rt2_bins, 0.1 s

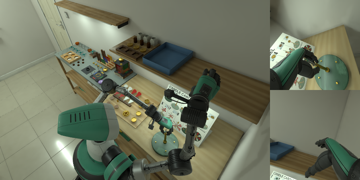R 465 -302 676, 63 44 -64, 73 -4 68, 96, tips 15 -12 123, 21 106 124, 4 106 125, -13 107 122, -28 104 102. L 441 -177 156, -3 -2 -100, -57 82 0, 11, tips 16 -33 124, 23 -60 125, 5 -58 125, -10 -42 56, -22 -42 51. Base. Camera -23 -514 1133, 43 58 -70, 75 -66 -9

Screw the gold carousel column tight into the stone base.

0 128 128 128 128 128 128 0 128 128 128 128 128 128 128 128 128 128 128 128 128 128 128 128 128 128 128 128 165 226 128 128 128 128 128 128 128 128 128 128 128 128 128 128 128 128 128 128
